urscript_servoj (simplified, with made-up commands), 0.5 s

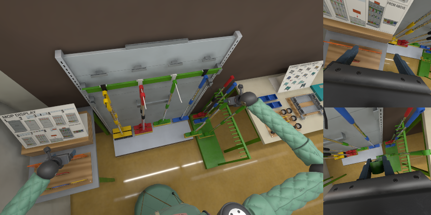R joints 67 90 -68 113 77 -66 29, 678 -622 376, 42 -2 -91, -5 -100 0, 30. L joints 76 90 -90 128 60 -55 44, 621 502 292, 51 -2 -86, -5 -100 0, 102. Torso joints 858. Base. Camera 339 67 1355, 37 -20 -91, -28 -95 9
right: servoj([1.1611, 1.5622, -1.1860, 1.9778, 1.3434, -1.1584, 0.5101])
right: rq_move(186)
left: servoj([1.3201, 1.5747, -1.5621, 2.2329, 1.0461, -0.9665, 0.7743])
left: rq_move(19)
set_torso([0.858])
set_base([0.000, 0.000, 0.0000])

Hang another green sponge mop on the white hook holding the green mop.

right: servoj([1.2045, 1.4710, -1.2030, 2.1449, 1.2458, -1.2624, 0.7563])
right: rq_move(196)
left: servoj([1.3181, 1.5736, -1.5638, 2.2314, 1.0430, -0.9631, 0.7760])
left: rq_move(18)
set_torso([0.860])
set_base([0.000, 0.000, -0.0007])
